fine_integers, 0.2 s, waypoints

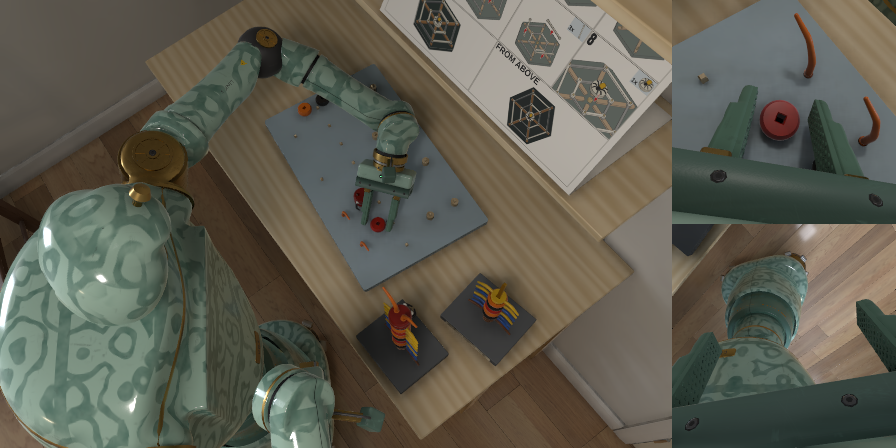R 282 -159 293, 0 0 -100, 0 -100 0, 110. L 406 242 45, -30 -65 -70, -91 42 -1, 43. Base. Camera 399 -243 1187, -6 40 -92, 99 -10 -11
28167,-15921,29280,31400,9,-22,11000,40564,24206,4476,12955,-20366,5535,4253,0,0,0

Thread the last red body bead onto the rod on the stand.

28135,-15928,29295,31415,-3,-6,11000,40595,24209,3611,12972,-20396,5595,4253,12,-79,1
